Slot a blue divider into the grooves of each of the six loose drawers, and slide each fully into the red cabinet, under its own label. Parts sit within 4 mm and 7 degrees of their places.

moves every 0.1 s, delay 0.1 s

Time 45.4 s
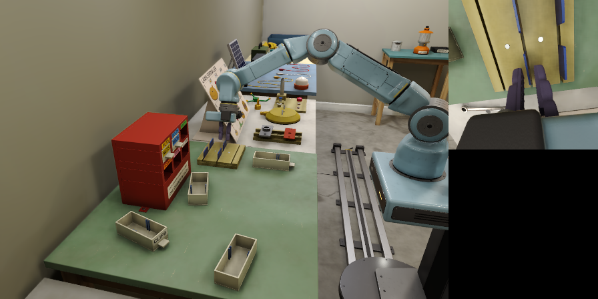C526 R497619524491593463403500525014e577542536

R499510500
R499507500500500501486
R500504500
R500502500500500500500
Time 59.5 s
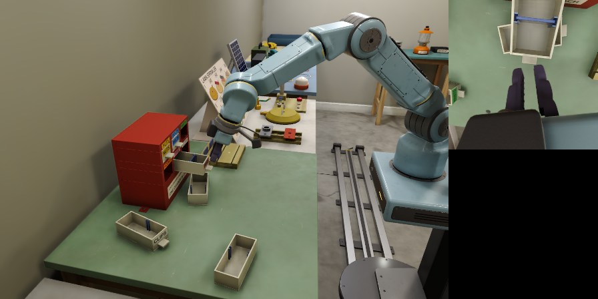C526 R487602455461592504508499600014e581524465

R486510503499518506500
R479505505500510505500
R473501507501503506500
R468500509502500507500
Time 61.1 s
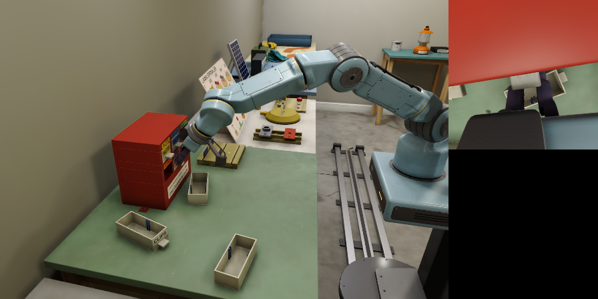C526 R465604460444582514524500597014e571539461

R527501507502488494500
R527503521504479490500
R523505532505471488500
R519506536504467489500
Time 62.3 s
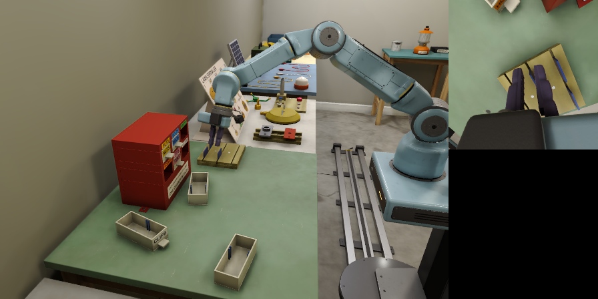C526 R490611500484592466410500543014e574535524

R509512521495480502500
R504512510498490501500
R501510502499496500500
R501505501
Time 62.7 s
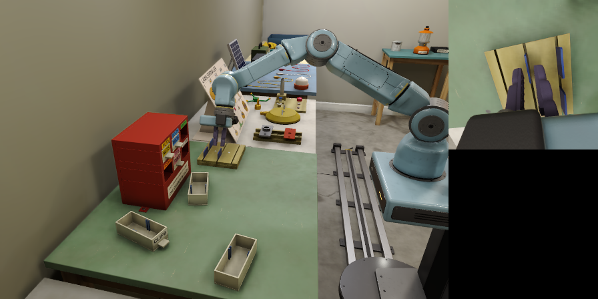C526 R493616506489590458403500524014e574541531

R500502501
hold
hold
hold
R500504500
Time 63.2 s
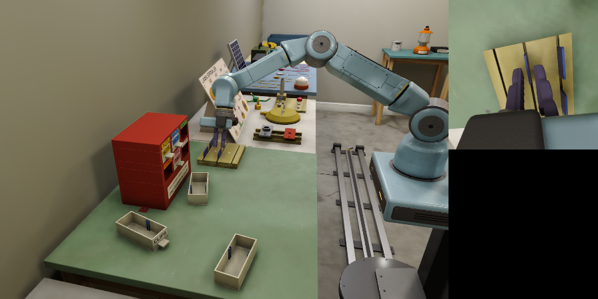C526 R493617506490590458403500525014e574542532

R500508501
R499511501
R499511500
R499509500501500500500
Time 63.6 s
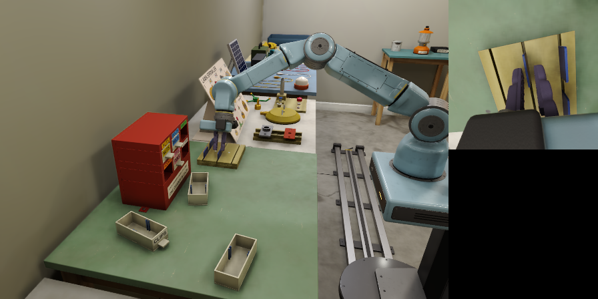C526 R492621506489590458403500525014e573544532

R500507500501500500486
R499505500
R499503500
hold
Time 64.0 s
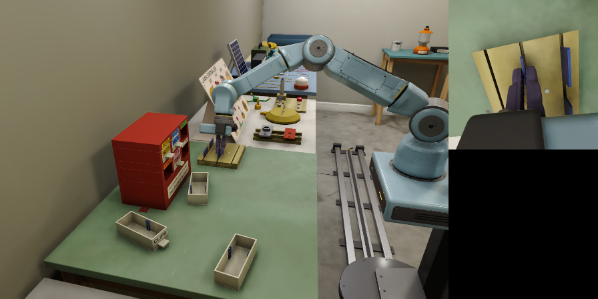C526 R492623506489591459403500525002e572545532

hold
hold
hold
R501497500
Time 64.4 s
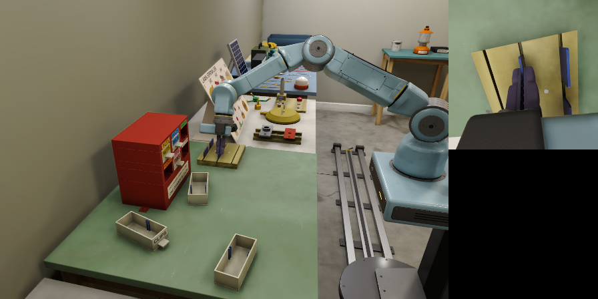C526 R492623506489591459403500525001e572545532

R500493499
R499483497500502500500
R498476492500506500500
R494477478500516500500
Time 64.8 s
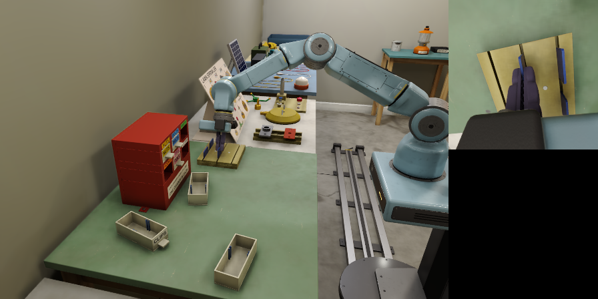C526 R491616505487591460404500529001e574541530

R489484464500526500500
R486491455500532500500e499475456
R486497453500535500500e498478446
R486499453500535500500e497484442
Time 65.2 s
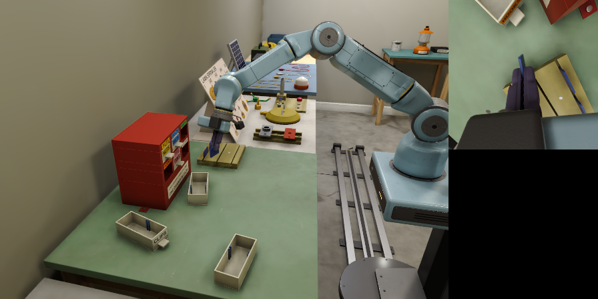C526 R486612486472591469427500568001e573531512

R487500456500533500500
R487500458500533500500
R487501457500533500500
R487502456501533500500
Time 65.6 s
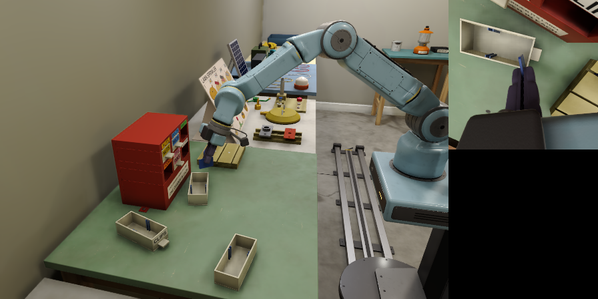C526 R480612468460591486469501595001e572529485

R489504462501528500500
R492506473500519501500
R495507487500511500500
R498505495
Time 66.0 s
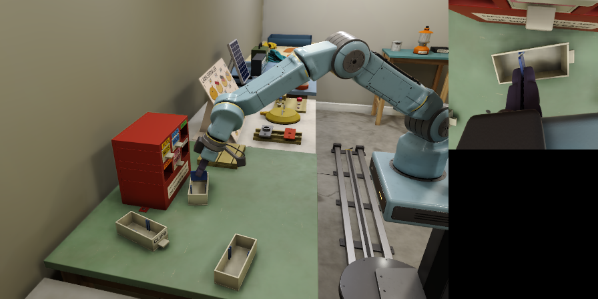C526 R476614455458591500499500600001e572535466

hold
hold
R500501500
hold
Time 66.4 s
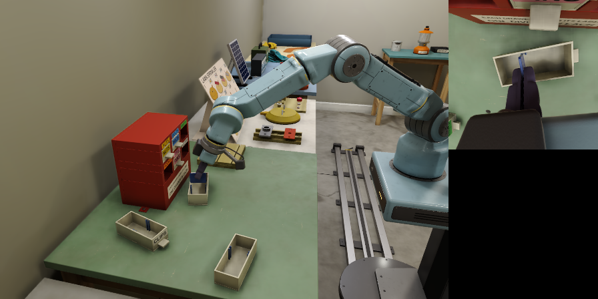C526 R476615455458591500500500600001e571536466

hold
R500501500
R500502500500500501500
R501505501
R501507500
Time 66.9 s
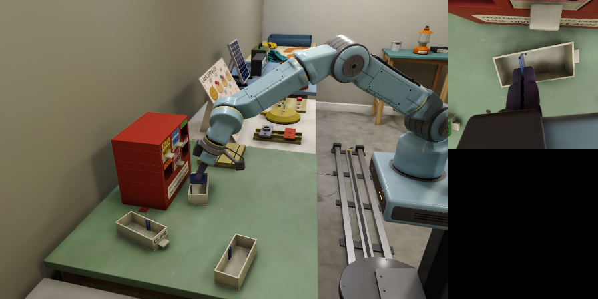C526 R476616455457590500500500600001e571536466

R500509500500499500500
R500512500
R500514501
R500516500
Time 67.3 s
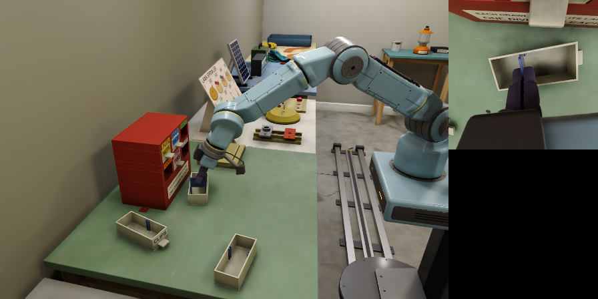C526 R476620455457590499499500600001e570538466

R500514500
R500511500
R500507500
R500504500
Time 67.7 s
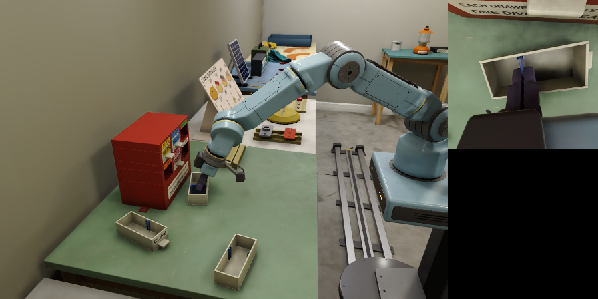C526 R476625455457590500499500600002e569540465

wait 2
R500502500
R500501500500501500500
R500499500500506500500
R500497500500514500500
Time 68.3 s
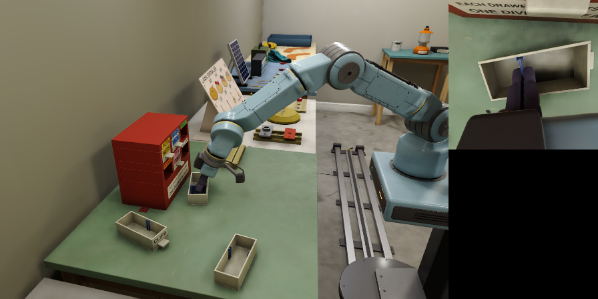C526 R476625455457590500501500600001e569541464

R500497500500525500500
R500498500500534500500
R499499499500537500500
R499499499500535501500
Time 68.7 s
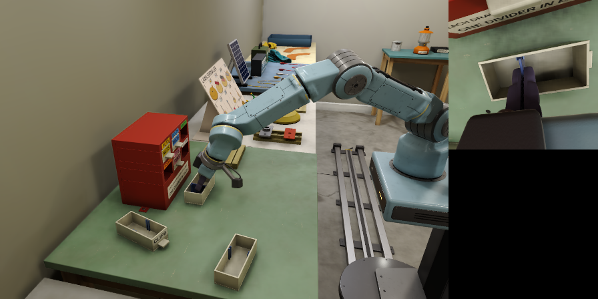C526 R476625455461591517541501591001e571548451

R500501500500527501500
R500503500500517500500
R500503500
R500503500500502500510
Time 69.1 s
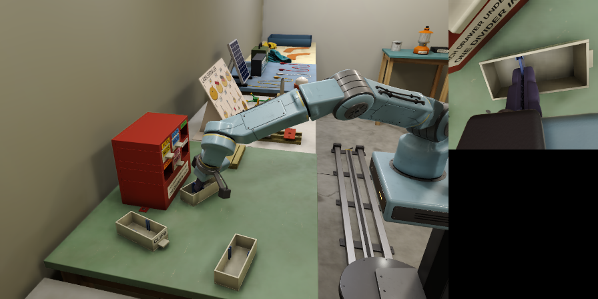C526 R476625455469590529570501572001e570555447

R500501500500501500508
R500499500
hold
hold
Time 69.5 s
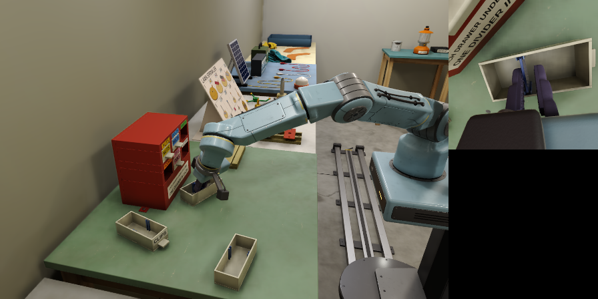C526 R476625455469590529570501571014e570555446

hold
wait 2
R499497500
R499493500500499500500
R500488500500496499500
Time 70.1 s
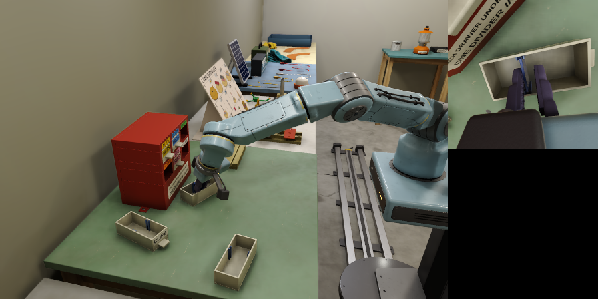C526 R476624455469590529570501571014e570555447

R501485501499490498500
R502487505498478495500
R504492509497468493500
R505496512496461494500
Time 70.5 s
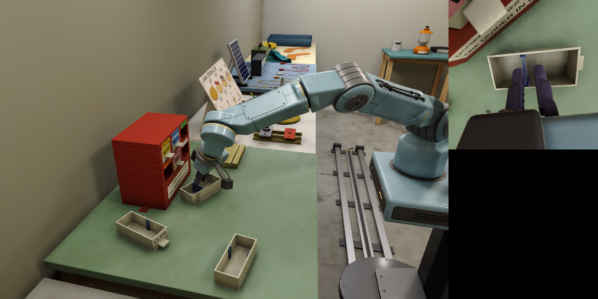C526 R477619456468593520550499586014e570545455

R506499511496458497500
R506500511497457500500
R507499511497457502500
R506499512497458505500
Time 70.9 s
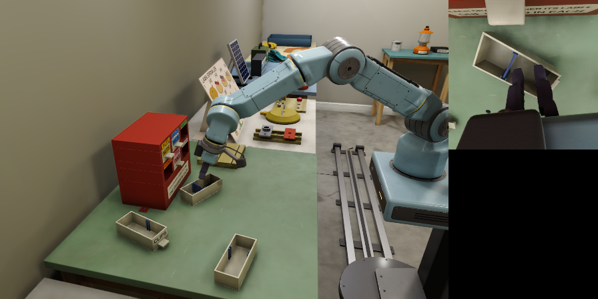C526 R479618462467594494489503599014e570535476

R506500512497458507500
R505501511497464508500
R504502508497473508500
R502503505498484505500
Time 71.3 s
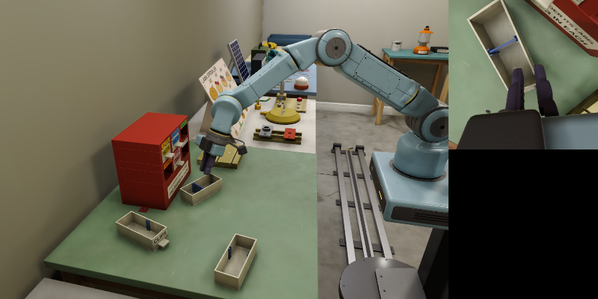C526 R482618466467590471437502577014e569534498

R501504502499493502500
hold
hold
hold
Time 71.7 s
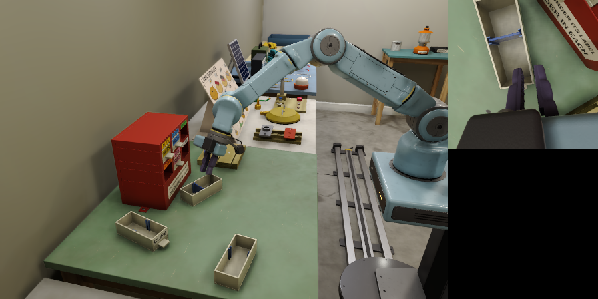C526 R482619467467588466429500570014e569535501

R499501501500499500500
R498502502500498500500
R498503503
R499504502500499500500
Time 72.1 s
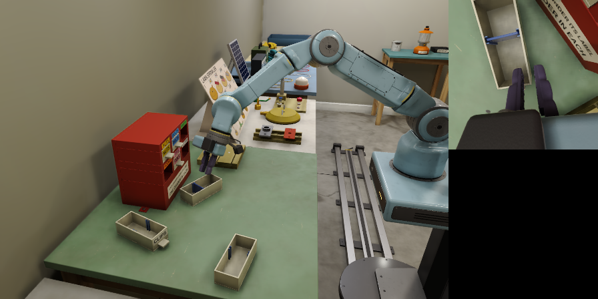C526 R482620468467588465428500569014e568537502

R500508501
R500512501
R500511500
R499508500500500500486
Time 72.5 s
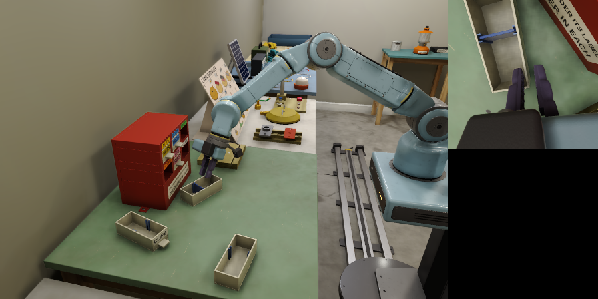C526 R481624468468588465427500569014e567539503

R499505501
R499503501
R500501500
R500501500
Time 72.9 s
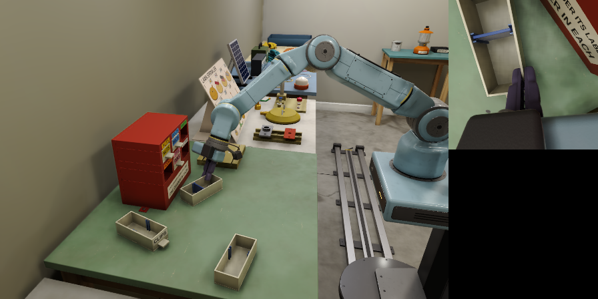C526 R481625468468588465427500569002e566540503

hold
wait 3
R500499500
R500495500
R500485500
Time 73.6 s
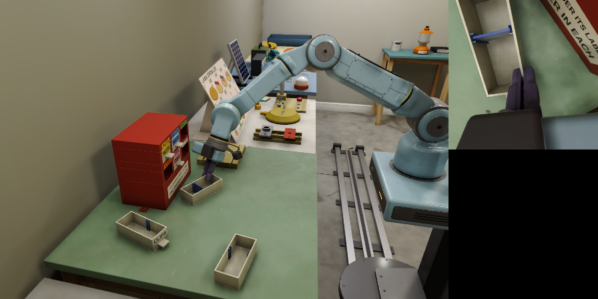C526 R481625468468588465427500569002e566539503

R501476498500503500500
R503472492500511501500
R505474485499520501500
R506481479499526502500
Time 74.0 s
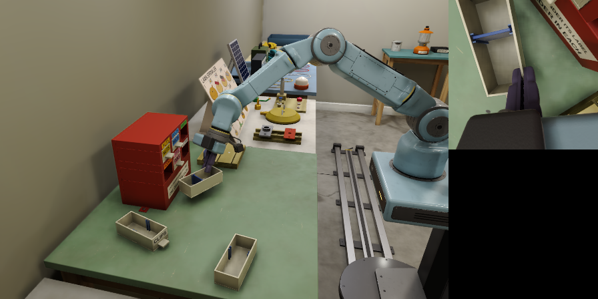C526 R482615466463588469436500577002e572530496

R506489479499528502500
R507492478499529502500
R507492480500528502500
R506492481500527502500
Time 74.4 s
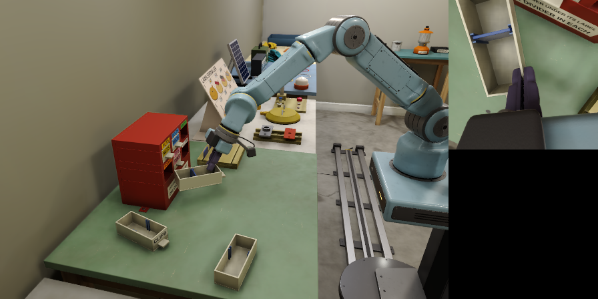C526 R485610457451586486473501596002e579523473

R506493481500526502500
R505493480500528502500
R503493479501530502500
R500494483501524502500
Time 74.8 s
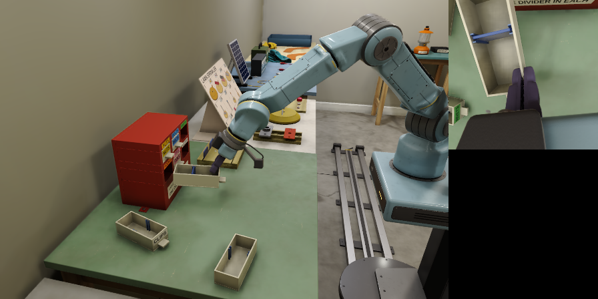C526 R487607448447585507515501599002e587527447

R496497491501513501500
R494500498501506500500
R495501500500502500500
R498500500
